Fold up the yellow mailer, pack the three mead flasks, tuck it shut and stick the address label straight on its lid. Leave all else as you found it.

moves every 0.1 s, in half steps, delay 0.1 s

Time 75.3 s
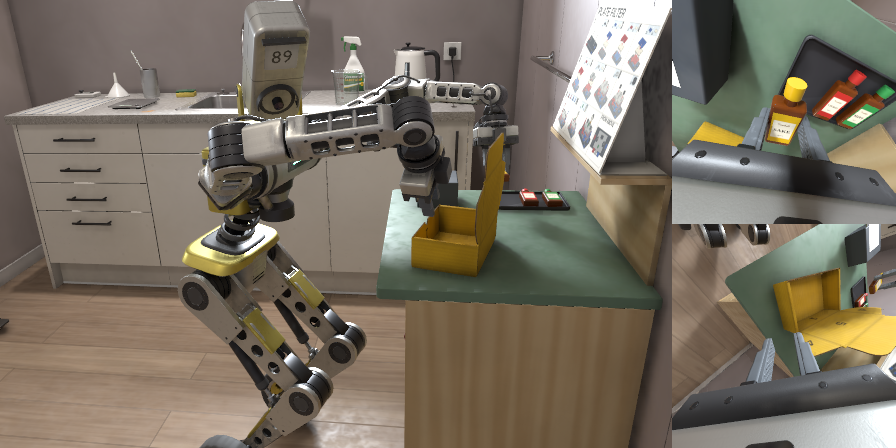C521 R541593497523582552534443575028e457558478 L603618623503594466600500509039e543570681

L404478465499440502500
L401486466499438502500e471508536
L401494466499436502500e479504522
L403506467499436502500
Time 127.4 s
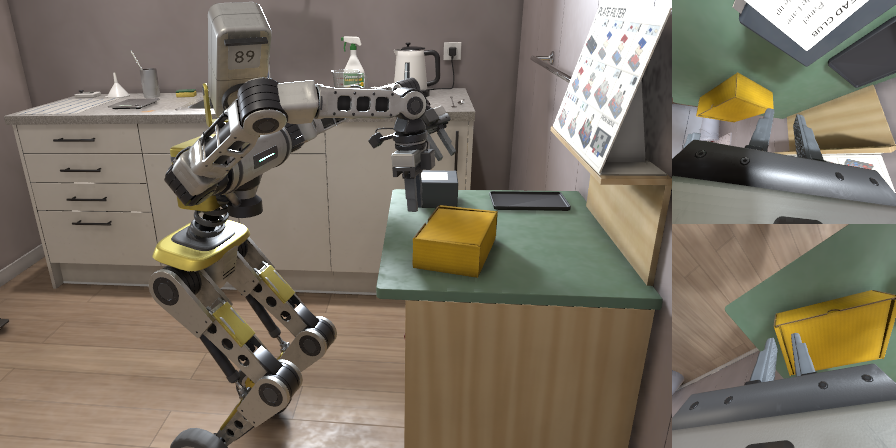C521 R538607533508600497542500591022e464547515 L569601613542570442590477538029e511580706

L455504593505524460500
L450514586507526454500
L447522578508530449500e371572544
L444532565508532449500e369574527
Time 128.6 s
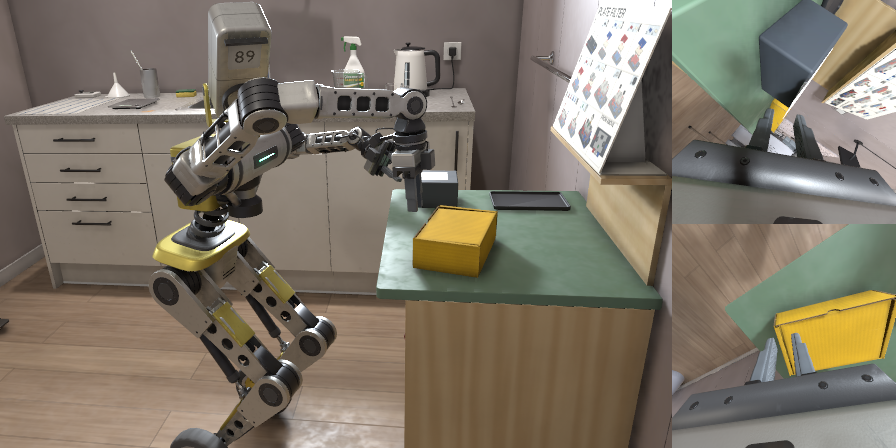C521 R538607533508600497542500591022e464547515 L543621641552530420542409494029e454617723

hold
L515498494
L529496487
L534496484
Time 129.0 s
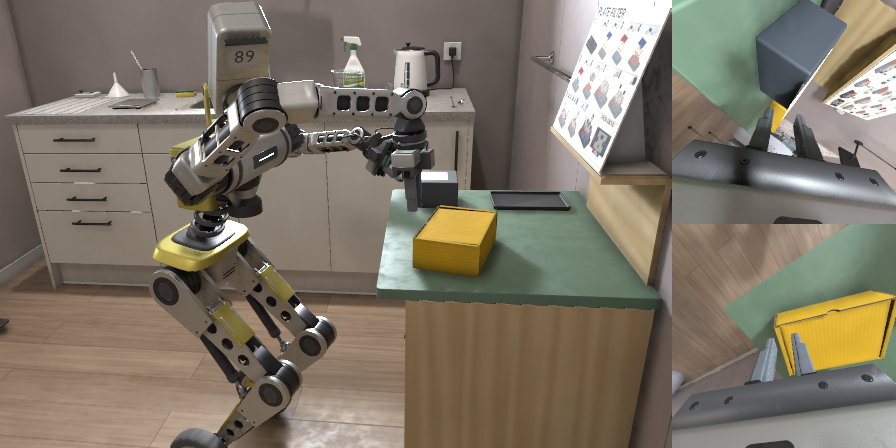C521 R538607533508600497542500591022e464547515 L545620640552530420542409494029e455616723

L533498485
L520498491
L507498498500500500486
L500496500
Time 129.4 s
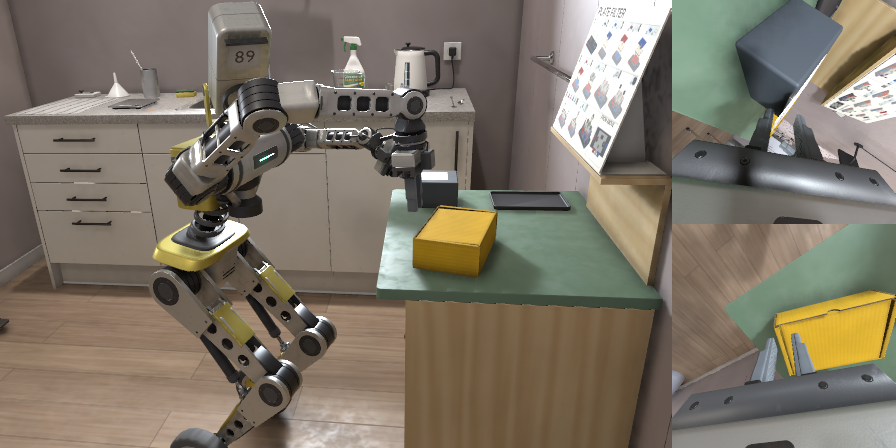C521 R538607533508600497542500591022e464547515 L550620637552530420542410493028e464611725

L502494501500500500485
L503492500
L504486498
hold
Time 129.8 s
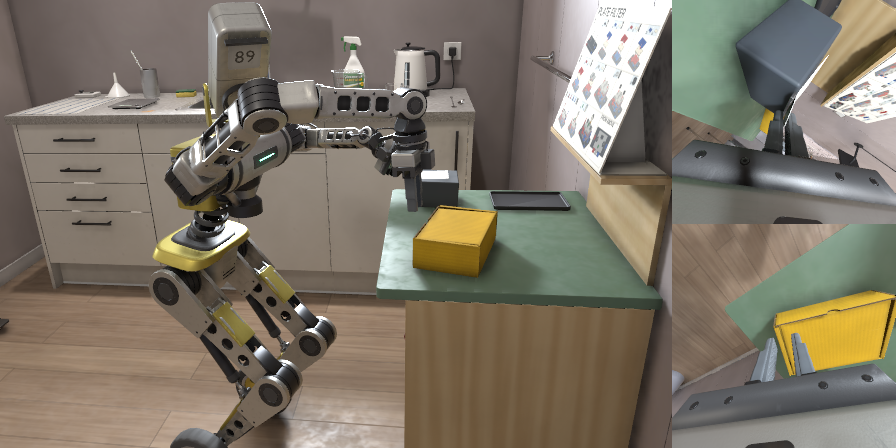C521 R538607533508600497542500591022e464547515 L551619637552530420542410493005e465611725

hold
hold
L500484500
L503470500e508502499
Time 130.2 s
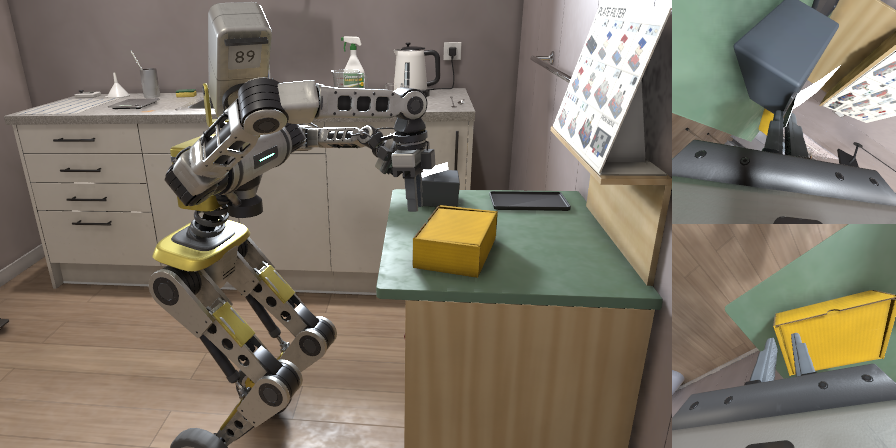C521 R538607533508600497542500591022e464547515 L551619637552530420542409493005e465611725

L501458498
L500450500
L500440500
L498434496
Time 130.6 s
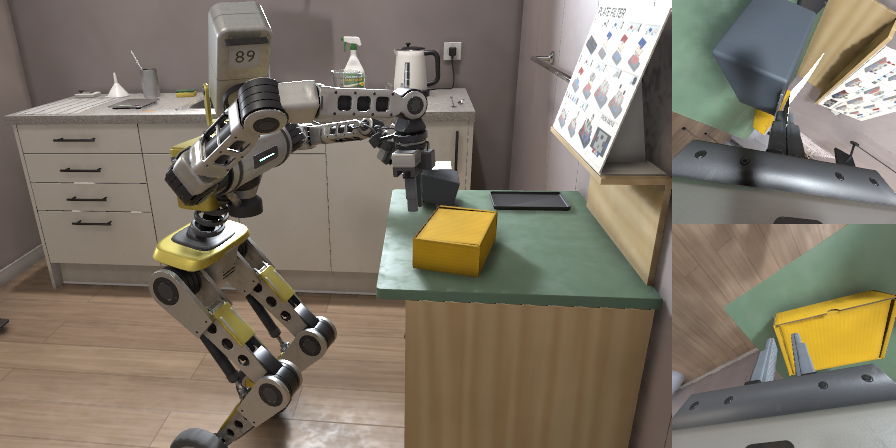C521 R538607533508600497542500591022e464547515 L552610637553530420542409494000e468610725

L504448464500504500500
L506466430500508500500
L505482406500510500500
L501492395500510500500
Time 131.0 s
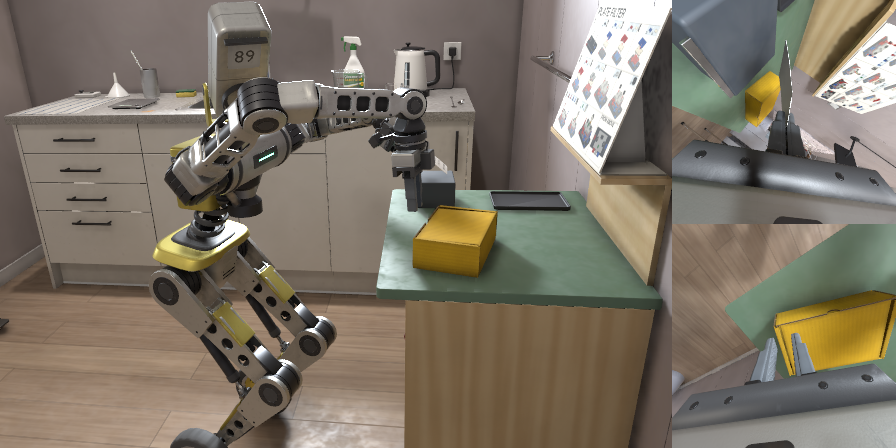C521 R538607533508600497542500591022e464547515 L553600629550530419542409492000e477603724

L498498392500510500500
L495500392500510500500
L491502391500510500500e590438444
L486502391500510500500
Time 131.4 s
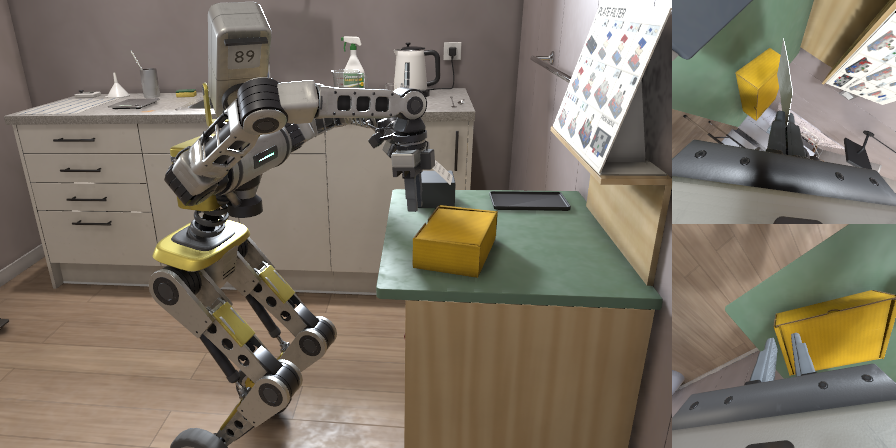C521 R538607533508600496542500591022e464547515 L552599603543530415541410488000e497589717

L482502392498510499500
L479504393497510500500
L478506394499508502500
L475506394500508500500
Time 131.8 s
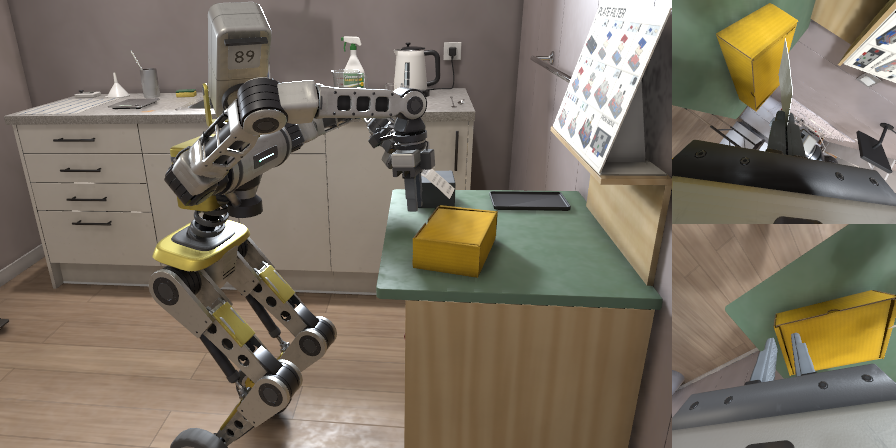C521 R538607533508600496542500591022e464547515 L547600582536530412540409486000e515580701

L471506396500510500500e558498408
L471506406500508500500e547500412
L480502442500504500500e526500446
L494500482
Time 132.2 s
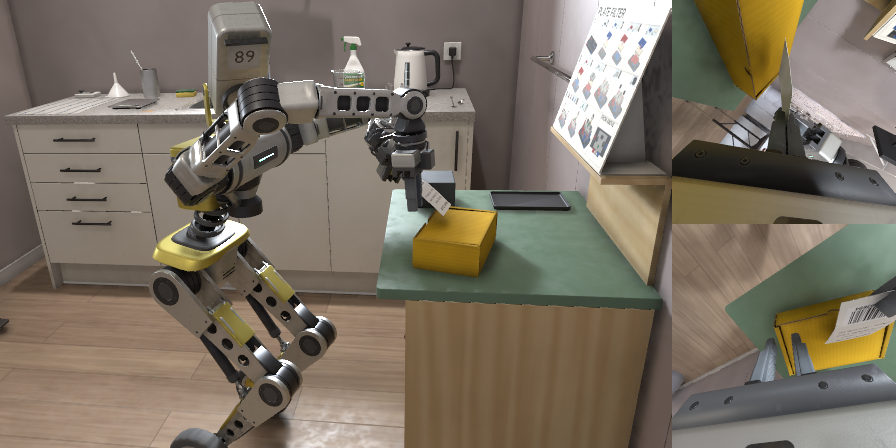C521 R538607533508600497542500591022e464547515 L540601557530530409539410483000e528580681

hold
hold
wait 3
L502500501
hold
